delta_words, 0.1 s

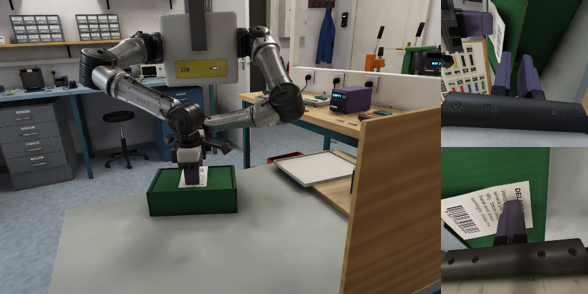R -95 342 684, 0 100 0, -1 0 -100, 0. L -96 345 820, 0 41 -91, 0 91 41, 13. Camera 429, -2 34 94, 100 5 0

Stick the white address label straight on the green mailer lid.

R down 9 away 1 tipaway 0 open 1 L right 1 down 25 away 2 tipaway 1
